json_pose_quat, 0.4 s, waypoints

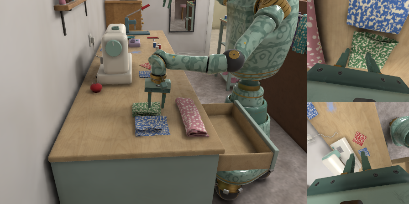R 465 -320 512, 26 -2 -97, -94 24 -26, 20. L 580 329 160, 6 -1 -100, 100 -6 6, 48. Base. Camera 664 1324 686, -6 -89 -46, -100 7 0
{"right": {"position": [0.465, -0.320, 0.512], "rotation": [0.098, -0.610, 0.782, -0.088], "gripper": 0.020}, "left": {"position": [0.580, 0.329, 0.160], "rotation": [0.026, 0.726, 0.687, 0.018], "gripper": 0.048}, "base": [0.000, 0.000, 0.000]}

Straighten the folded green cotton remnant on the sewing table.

{"right": {"position": [0.465, -0.319, 0.512]}, "left": {"position": [0.579, 0.328, 0.152], "rotation": [0.025, 0.726, 0.687, 0.019]}}
